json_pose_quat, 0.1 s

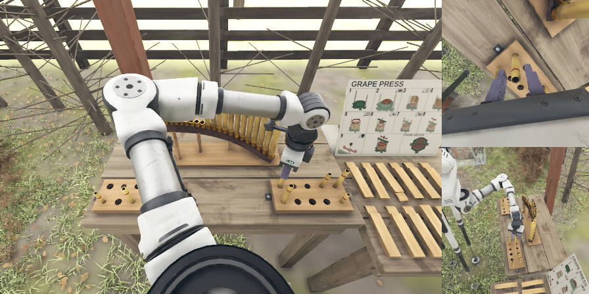R 604 -198 119, 0 -1 -100, 89 -46 0, 33. Base. Head 0 49. Camera 248 0 630, 66 0 -75, 0 -100 0
{"arm": {"position": [0.604, -0.198, 0.119], "rotation": [0.003, 0.854, 0.520, -0.002], "gripper": 0.033}, "base": [0.000, 0.000, 0.000], "head": [-0.002, 0.851]}

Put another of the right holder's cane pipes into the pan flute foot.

{"arm": {"position": [0.604, -0.198, 0.114], "rotation": [0.004, 0.854, 0.520, -0.002]}}
